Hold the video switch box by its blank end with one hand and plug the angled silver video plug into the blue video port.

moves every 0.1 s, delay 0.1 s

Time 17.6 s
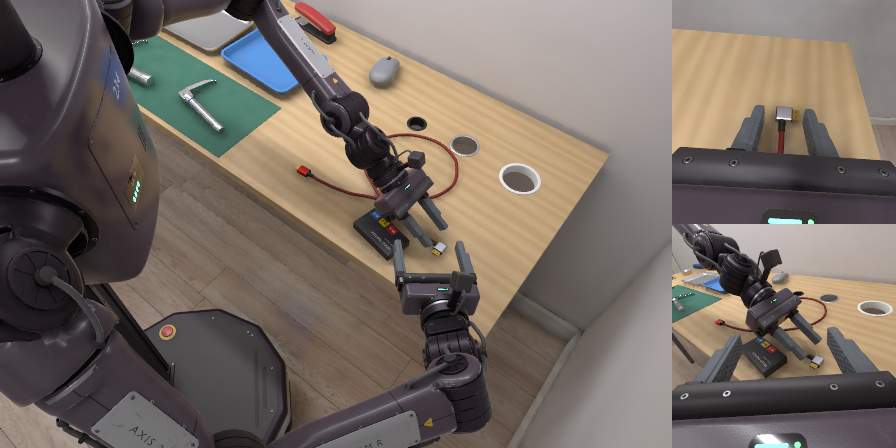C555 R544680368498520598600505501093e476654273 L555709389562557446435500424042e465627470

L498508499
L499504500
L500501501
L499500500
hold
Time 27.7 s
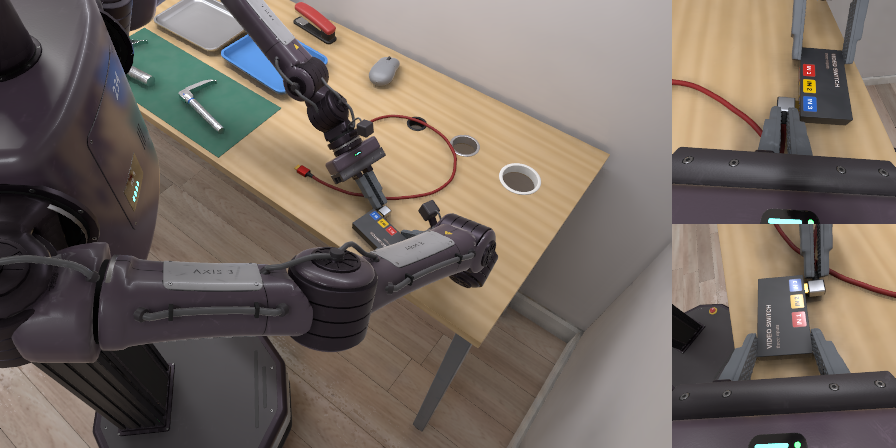C555 R533710388452566558578501563058e502622314 L529710411549562439422500438007e445618484

L499499498500500500510
L499499498500500500506
hold
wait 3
L499496499
L500491499
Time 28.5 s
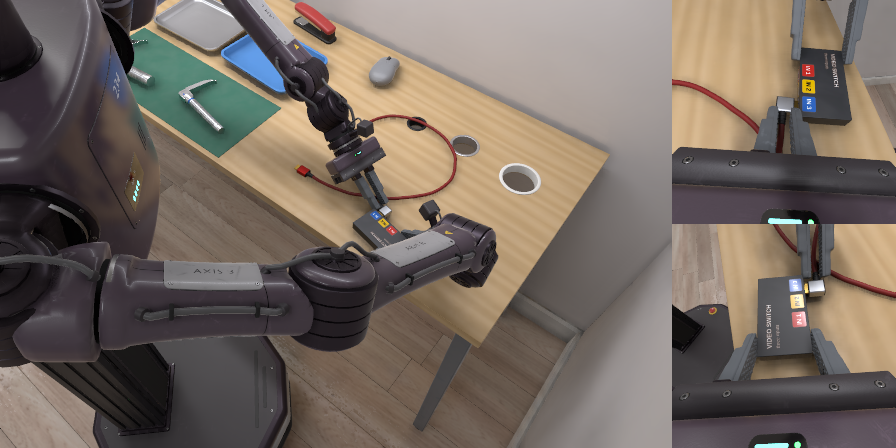C555 R533710388452566558578500563058e502622314 L529710411549562439422500438013e445617485

R499499499 L500487499500500500513
L500486499
L498490496500500500540
L495496490500500500540
L494499485500500500540
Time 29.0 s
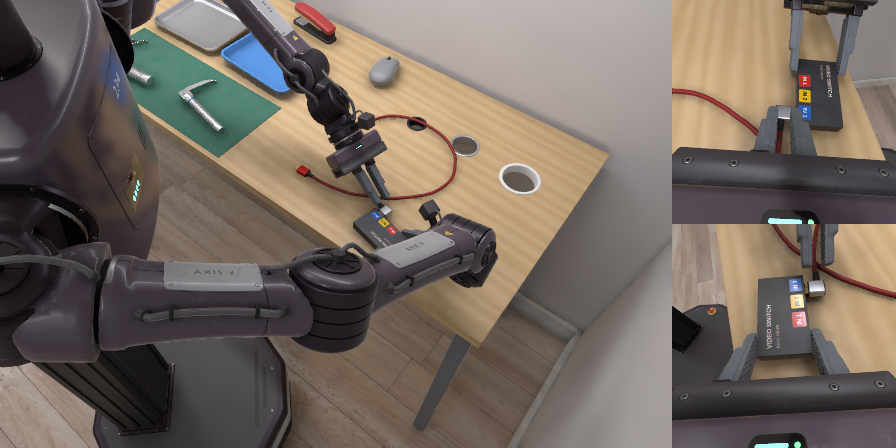C555 R533710388453566559578500562058e502622313 L529705410549562439422500438021e443616485

L492500481500500500540
L492500482500499500540
L494500487500499500540e507501497
L496499492500500500527
hold
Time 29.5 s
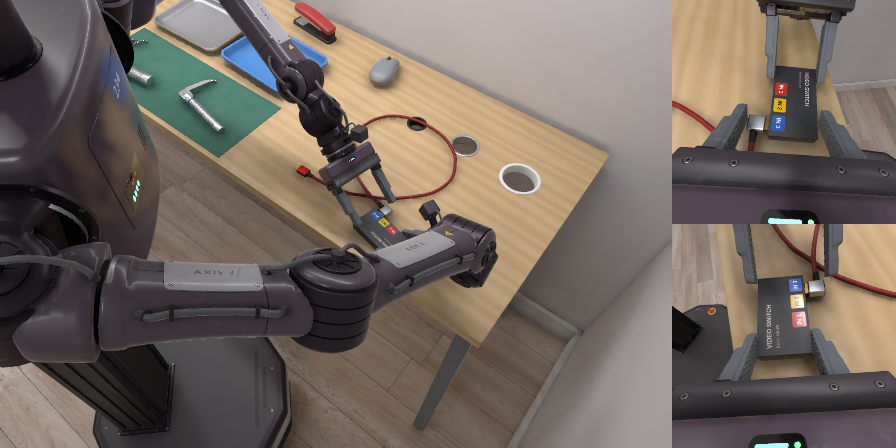C555 R533710388453566559578500562058e502622313 L526705402550562439422500437093e445616485

hold
hold
hold
L500505500
L501510501500501499500
L500510500
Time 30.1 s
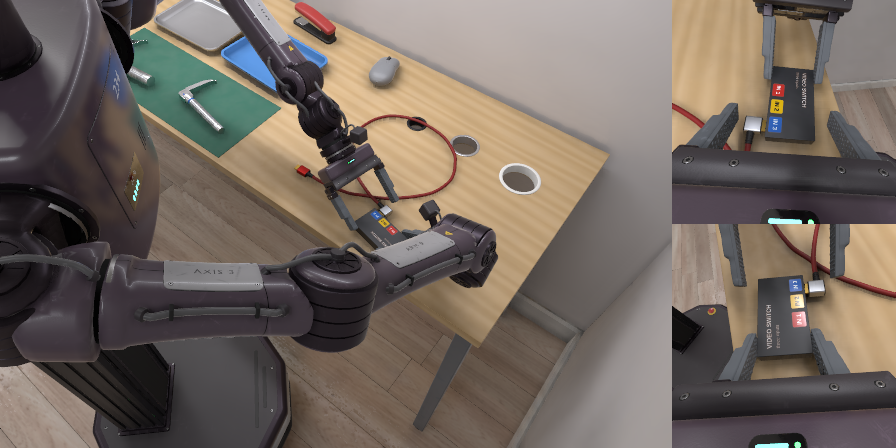C555 R533710388453566559578500562058e502622313 L526707402549562439422500437099e446618484

L500507500500500500469
L500505500
L499503499
hold
hold
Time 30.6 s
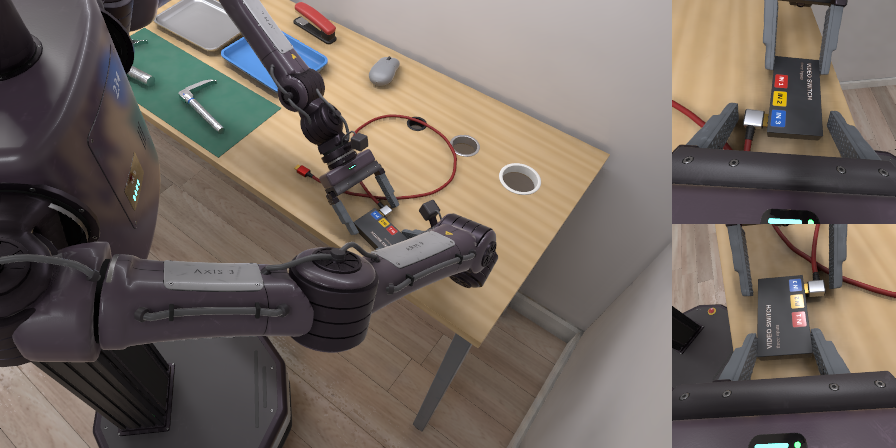C555 R533710388453566559578500562058e502622313 L526710402549562438422500438093e447619483

hold
hold
hold
hold
hold
hold
hold
hold
hold
hold
hold
hold
L500499499500500499500
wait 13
R497499498500499500519 L499499499500500499516
hold
hold
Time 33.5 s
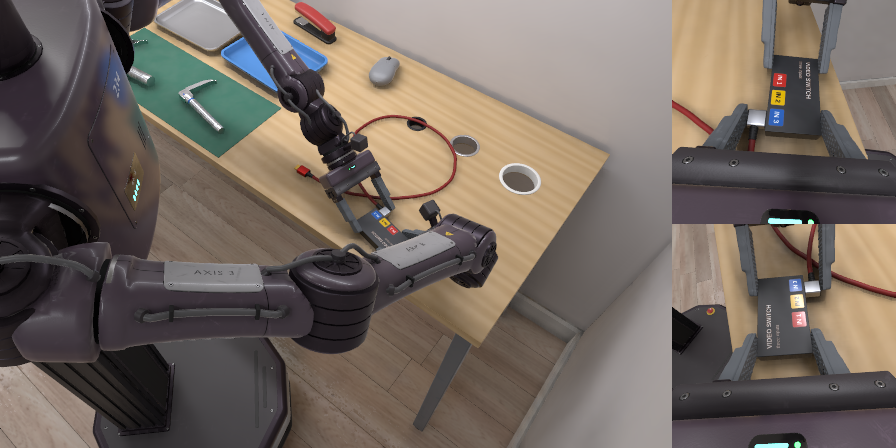C555 R533710388453566559578500562058e503622313 L526710402549561438422500438078e447619483

hold
hold
L499499499500500500500
R499498499
hold
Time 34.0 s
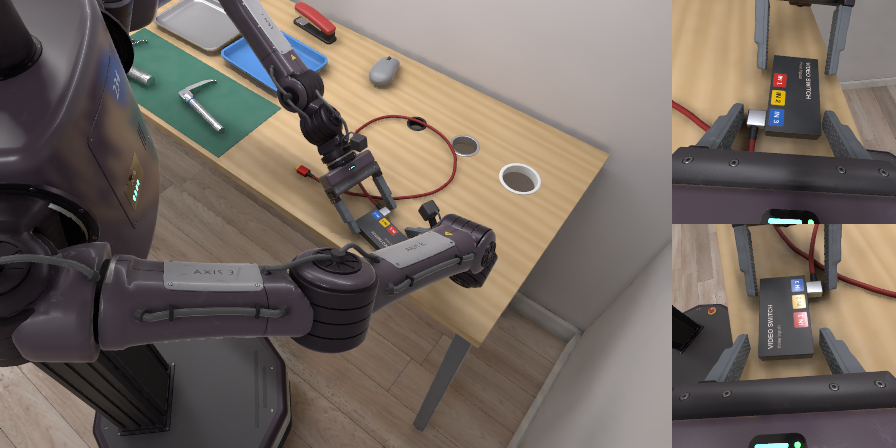C555 R533710388453566559578500563077e502622313 L526710402549561438422500438094e447619483

L499498499
R499495498 L499495500
R500490497 L498490501
R503482493 L494483505
R506475489 L491476509
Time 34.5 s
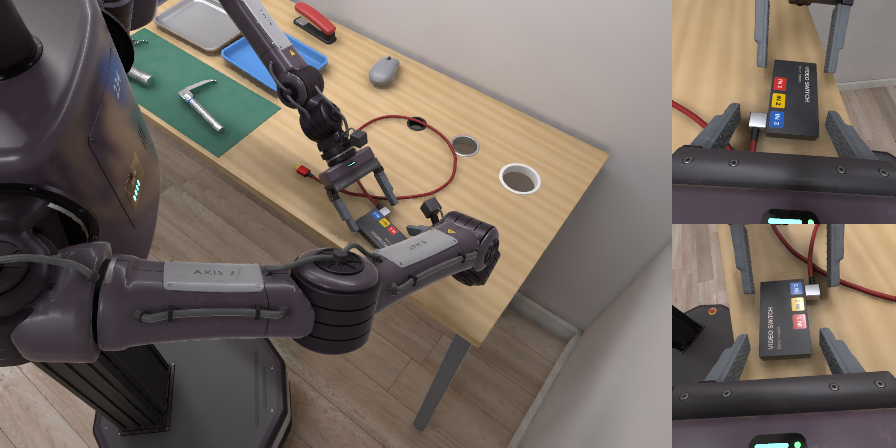C555 R534706387453566559578500563077e503619311 L525706403549561438422500438094e444617485

R510471483 L486471515
R513471479 L483471519
R512477482 L486477516
R508484487 L490485510
R503492494 L495493504
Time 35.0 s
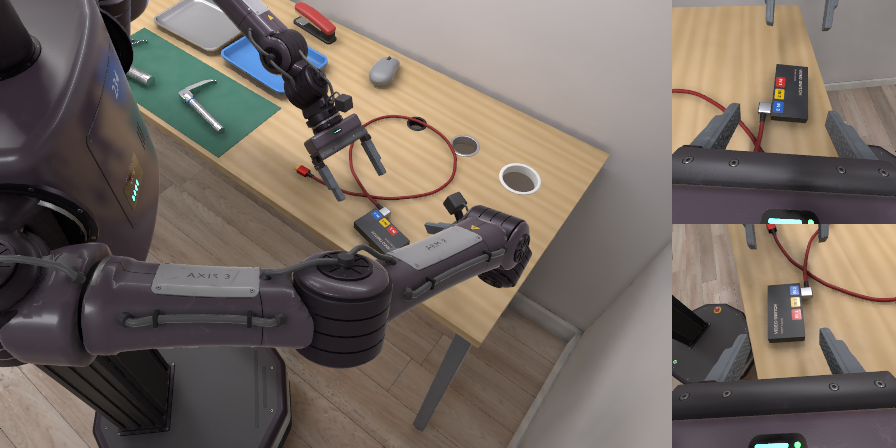C555 R540693379453566559578500563077e505611305 L518693412549561438422500438094e430609489

L499497501
hold
R498499498
hold
hold
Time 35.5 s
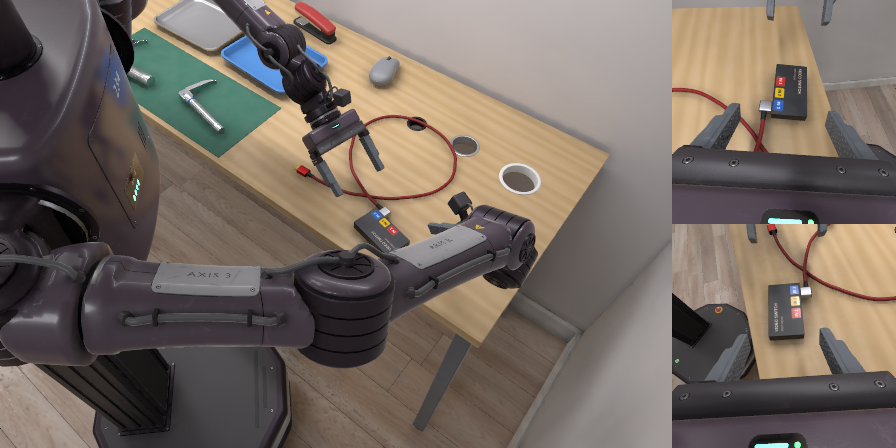C555 R541693378453566559578500563077e505610305 L518693412549561438422500438094e429609490

hold
hold
hold
hold
hold
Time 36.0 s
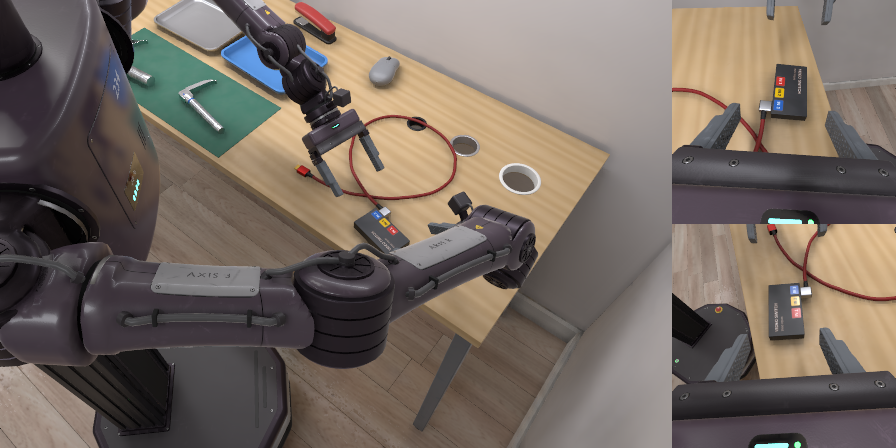C555 R541693378453566559578500563077e505610305 L518693412549561438422500438094e429609490

hold
hold
hold
hold
hold
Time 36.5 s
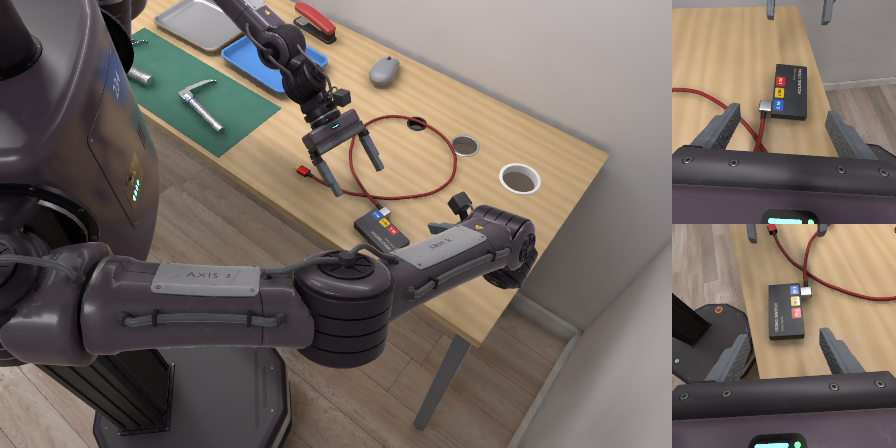C555 R541693378453566559578500563077e505610305 L518693412549561438422500438094e429609490

done
